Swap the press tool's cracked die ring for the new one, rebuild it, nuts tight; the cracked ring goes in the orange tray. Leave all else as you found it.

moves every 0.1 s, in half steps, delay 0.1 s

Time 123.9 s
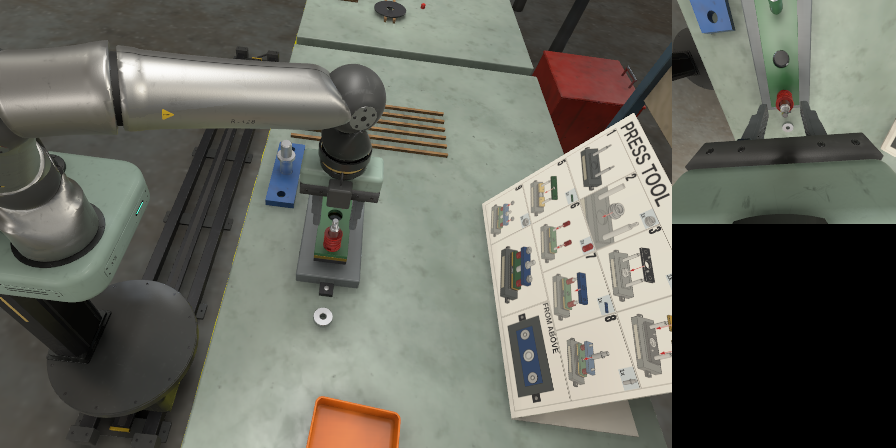C552 R514635352500600500600500491046e427569328

R504486597
R501506606
R501520606e534506534
R502528607e538512533
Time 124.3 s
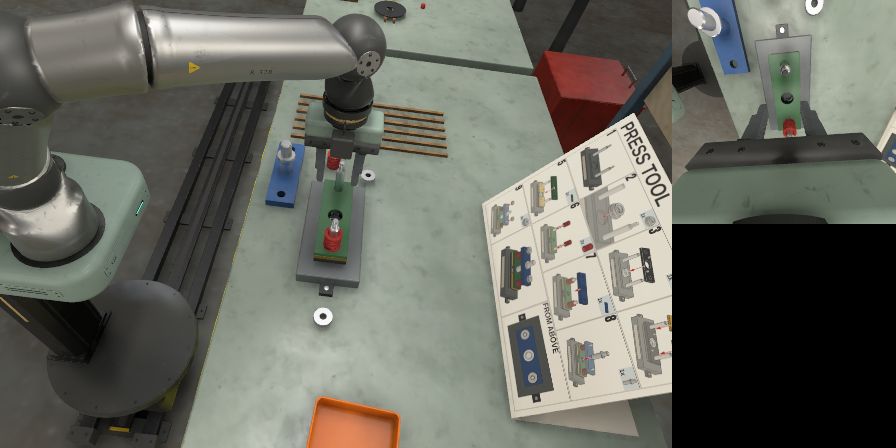C552 R515633374500600499600500491046e431567337

R503534605e540514537
R502540603
R503546600
R503550596
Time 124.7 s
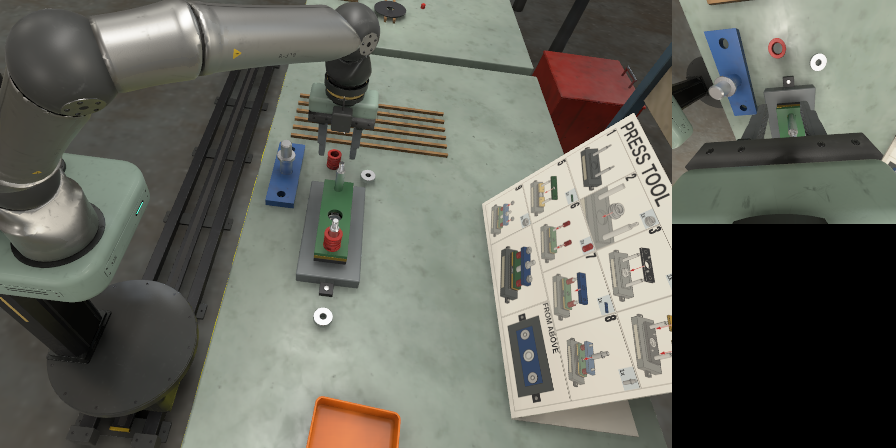C552 R515641397500600499600500491046e440570345

R501552581
R500548556
R499534531
R501516513
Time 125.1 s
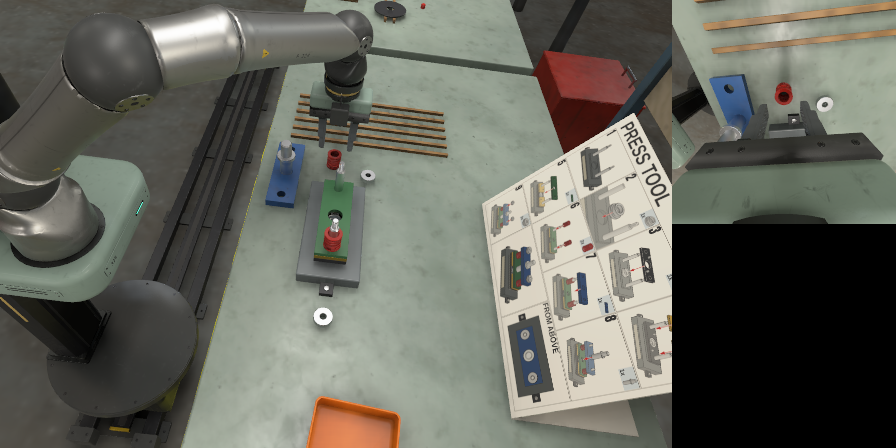C552 R516651412500600499600500491046e448574354

hold
hold
hold
hold
R499516498
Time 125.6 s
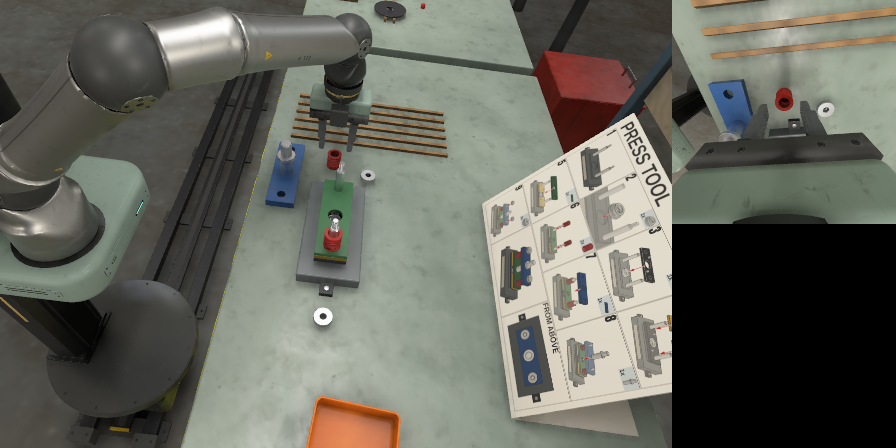C552 R516652413500600500600500491046e449575354

R499534498e511514491
R502542499
R500538500
R498530501
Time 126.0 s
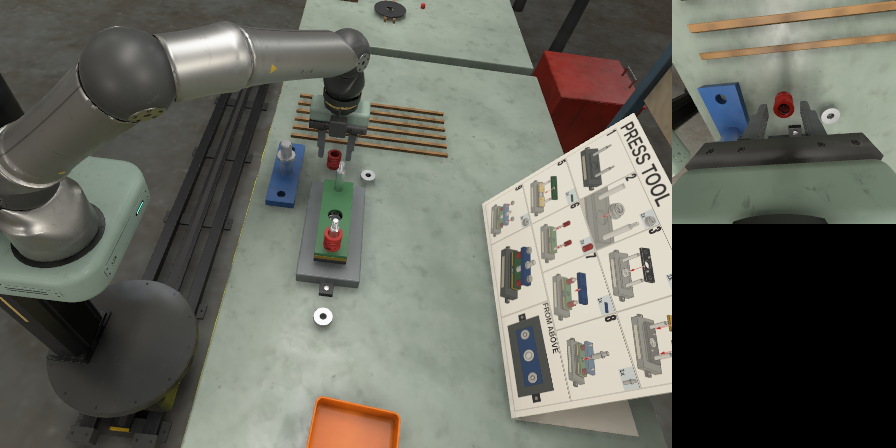C552 R516659413500600500600500491046e451577353

R500520500
R500510500
hold
hold
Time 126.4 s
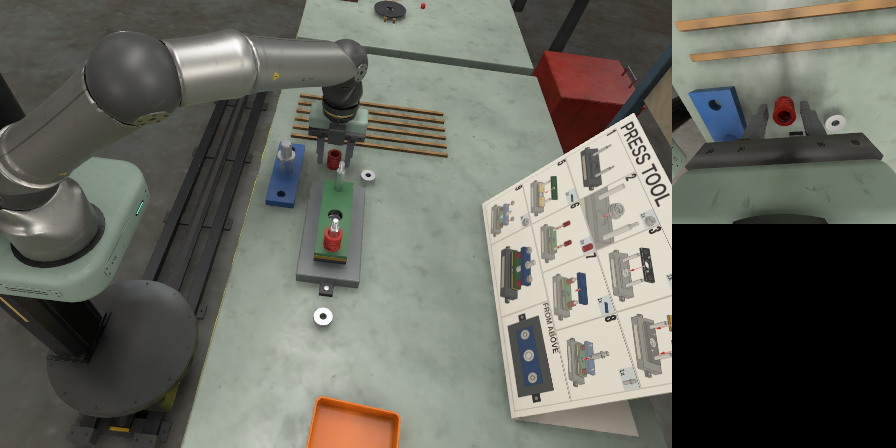C552 R516663413500600500600500491046e453579353

R500500500500500500460
R500500500500500500460
R500500500500500500460
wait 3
R500482500
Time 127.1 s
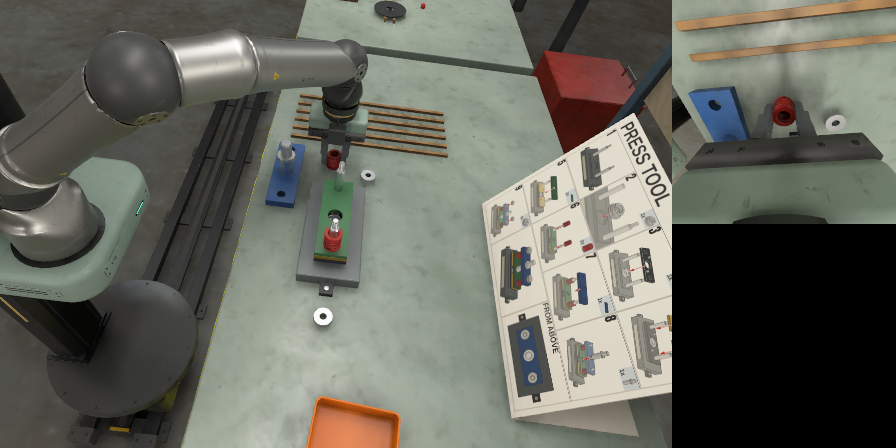C552 R516663413500600500600500491029e453579353

R501460497
R500436484
R503420470
R503418457
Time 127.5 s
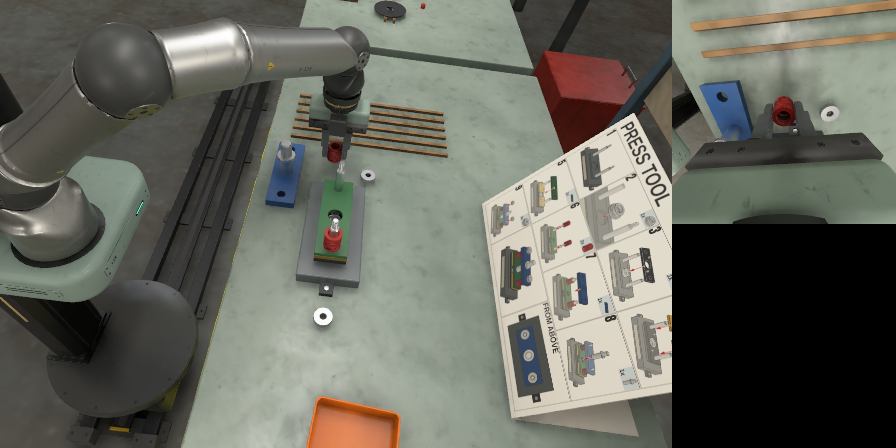C552 R516655411500600500600500491029e450576353

R503424445e469480474
R502430436
R504438431
R503446429
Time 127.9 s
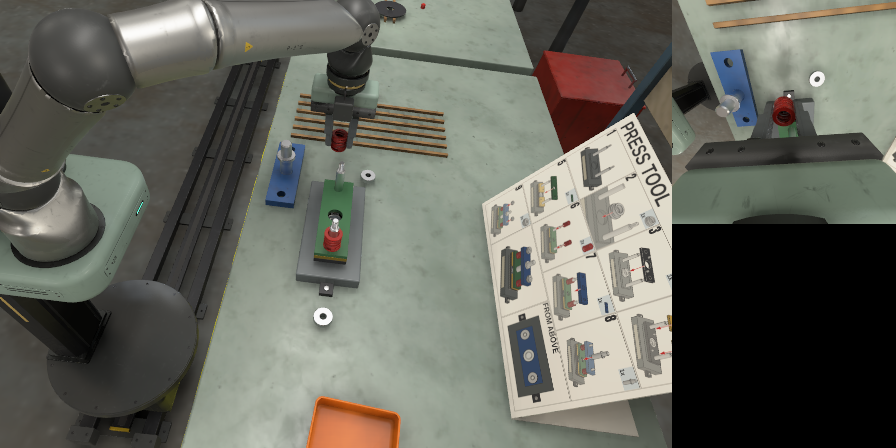C552 R516638400500600500600500491029e442571348

R503456426
R502474441
R502492460
R502500480
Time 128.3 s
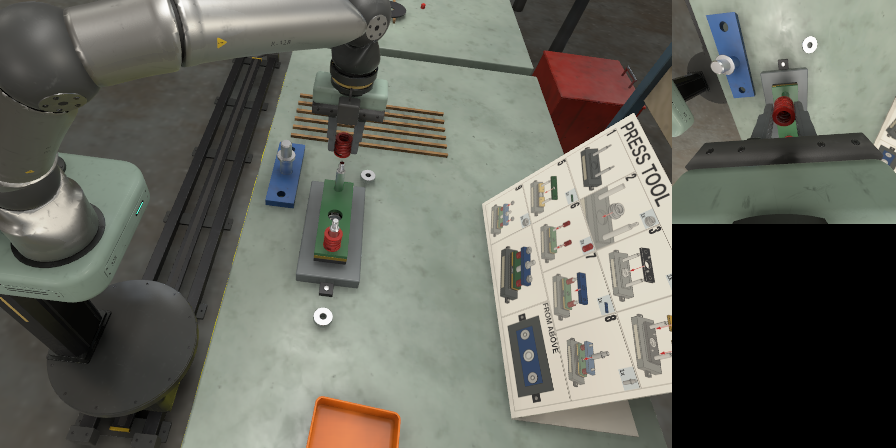C552 R517629385500600500600500491029e437568343

hold
hold
R500526500
R500548500e508510486
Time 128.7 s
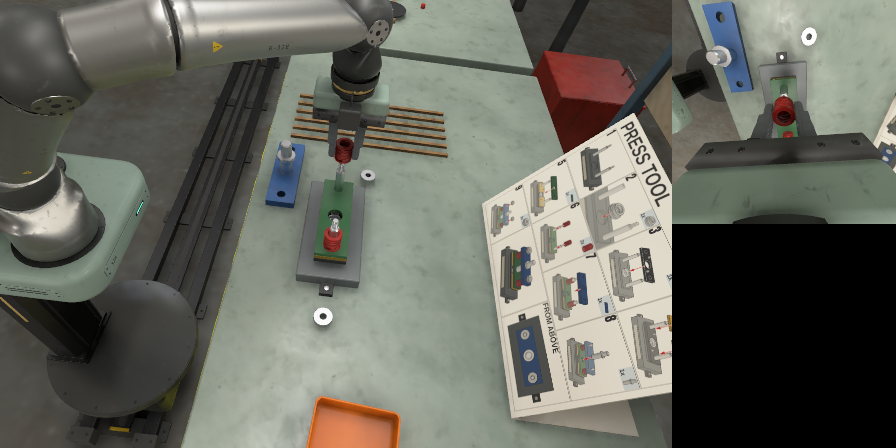C552 R517629382500600500600500491029e436568342

R499542498
R500528500
R498530501
R500540500
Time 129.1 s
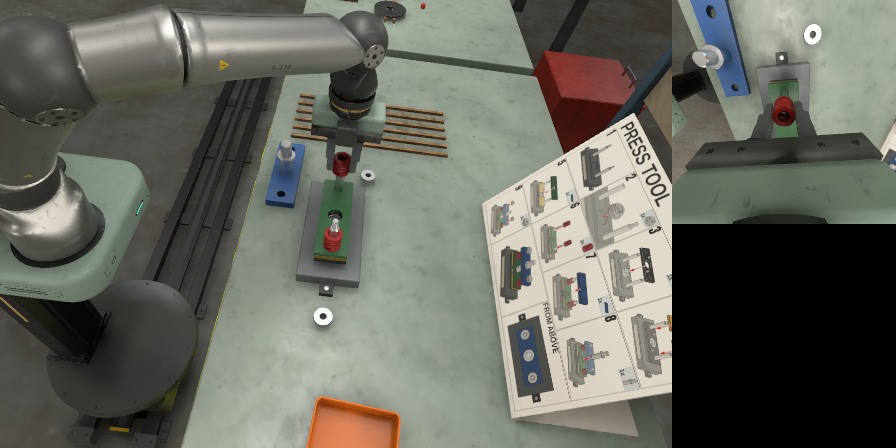C552 R517637382500600500600500491029e437569340

R500542500
R500540500
R500530500
R500518500
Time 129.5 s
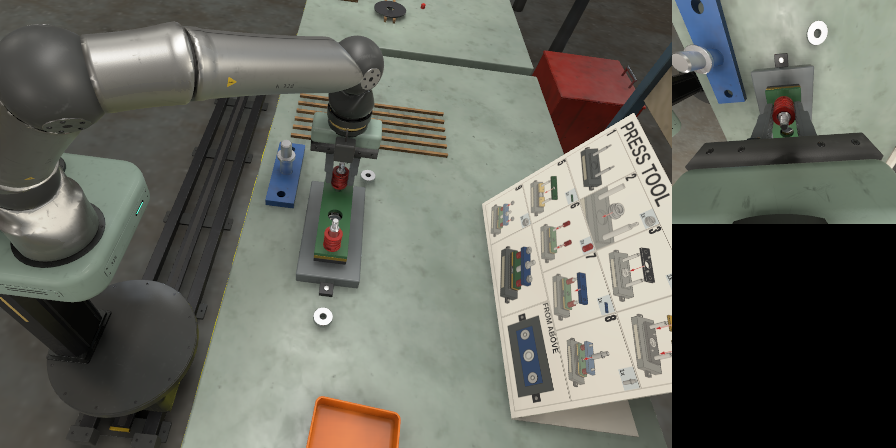C552 R517647382500600500600500491029e439571339

hold
R500502500
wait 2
R500502500500500500517
hold
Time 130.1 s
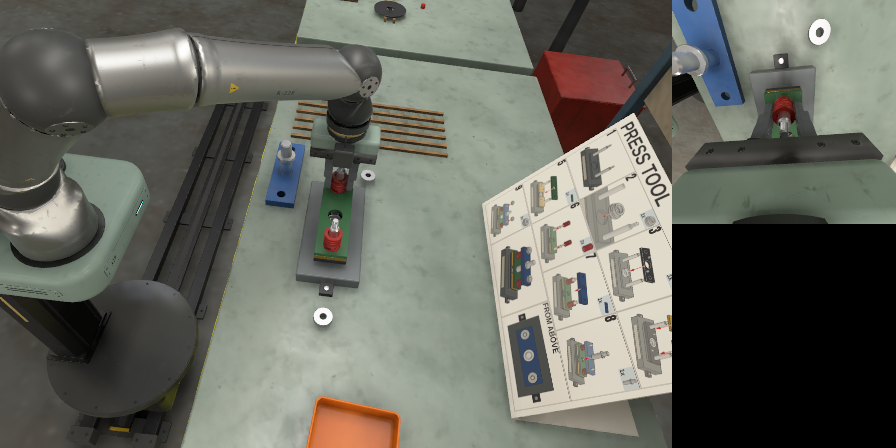C552 R517648382500600500600500491029e440572339

hold
hold
R500486500
R500464500
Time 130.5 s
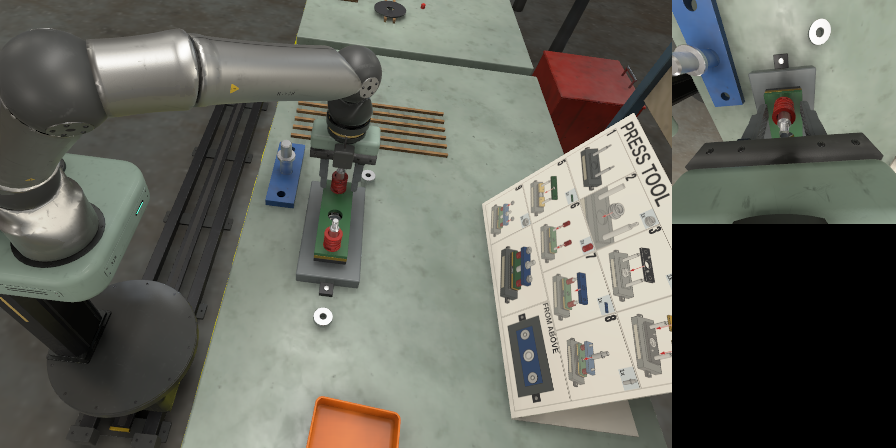C552 R517649382500600500600500491046e440572339

R495438503e484486505
R487414510e477480509
R468414525501500502527
R445432544
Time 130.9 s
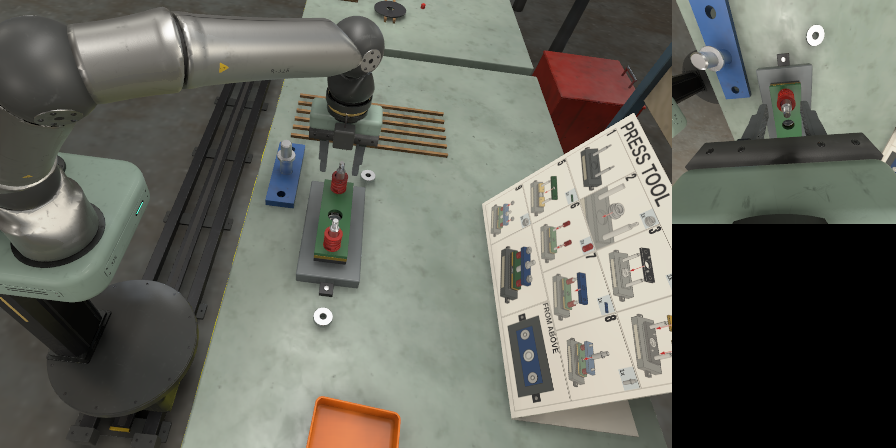C552 R516636383500600500600500491046e436568340

R428466556500500500500
R421502562
R428538558
R441568546
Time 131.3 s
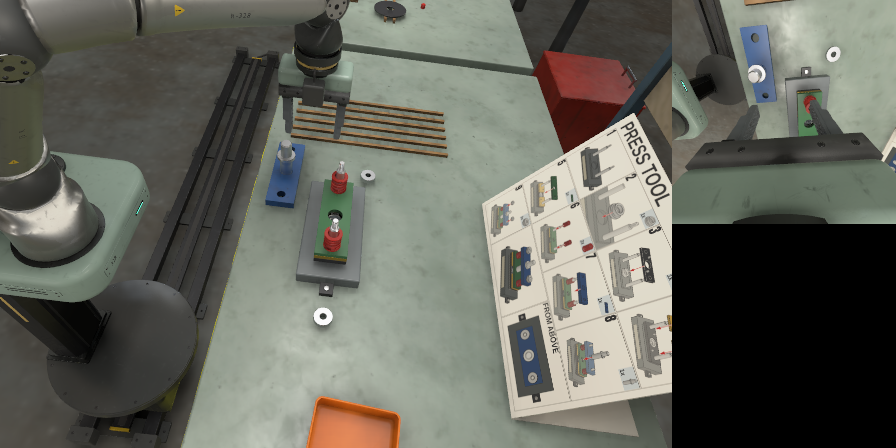C552 R499629396500600500600500491073e424559347

R460588530e504502500
R476600519e524514493
R489594509e531518494
R495572503e529518495
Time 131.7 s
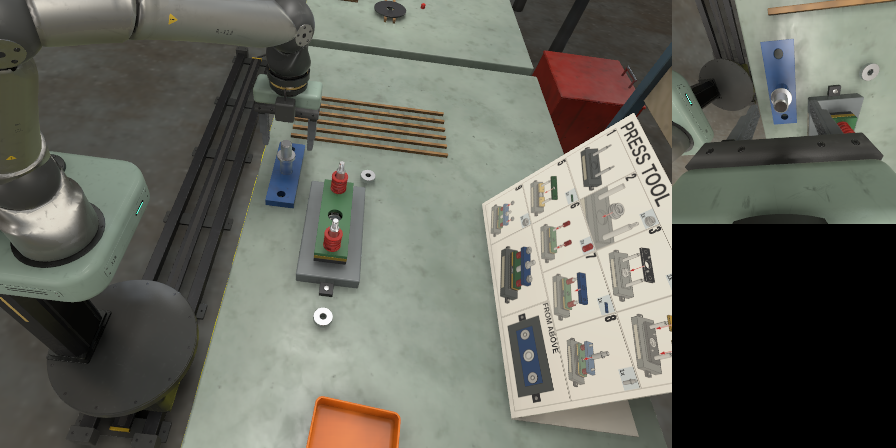C552 R492646402500600500600500491073e426560347

R498546501
hold
R500504500
hold
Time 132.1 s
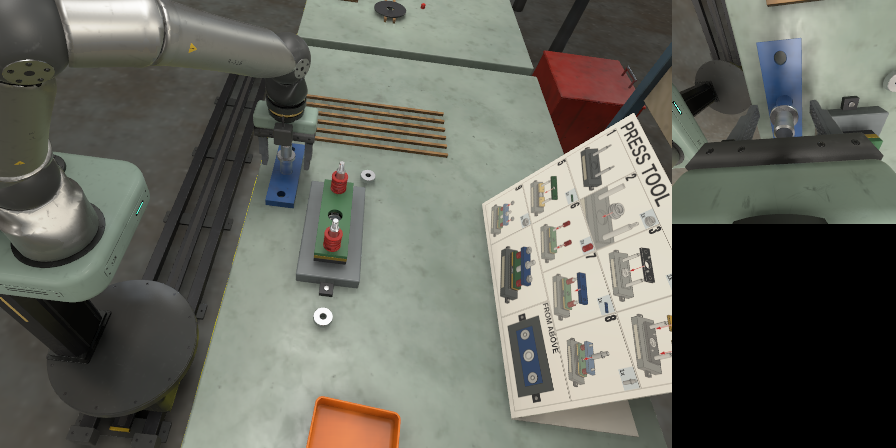C552 R491657403500600500600500491073e430562346

hold
R500514500
R502530499
R502530499
